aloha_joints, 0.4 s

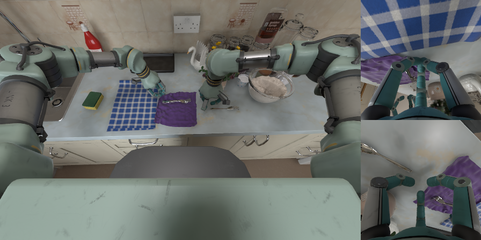R joints 90 30 -107 103 111 -87 7, 482 -131 962, 0 0 -100, -3 100 0, 28, tips 0 -22 132, 19 11 133, -19 11 133. L joints 86 29 -111 79 -90 57 50, 581 102 934, 7 -37 -93, 93 36 -8, 0, tips 0 5 148, 7 -4 147, -6 -2 148. Torso joints 468. Base. Head 0 60. Camera 94 0 1486, 50 0 -87, 0 -100 0
[1.509, 0.506, -1.931, 1.377, -1.566, 0.990, 0.866, 0.00, 0.000, 0.005, 0.148, 0.007, -0.004, 0.147, -0.006, -0.002, 0.148, 1.565, 0.531, -1.865, 1.797, 1.932, -1.521, 0.123, 0.20, 0.000, -0.022, 0.132, 0.019, 0.011, 0.133, -0.019, 0.011, 0.133, 0.468, 0.000, 0.000, 0.000, -0.002, 1.046]

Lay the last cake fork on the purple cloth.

[1.509, 0.505, -1.931, 1.377, -1.566, 0.990, 0.866, 0.40, 0.000, -0.030, 0.120, -0.033, 0.019, 0.106, 0.036, 0.021, 0.102, 1.592, 0.583, -1.910, 1.822, 1.925, -1.479, 0.416, 0.20, 0.000, -0.022, 0.132, 0.019, 0.012, 0.133, -0.019, 0.011, 0.133, 0.468, 0.000, 0.000, 0.000, -0.002, 1.046]
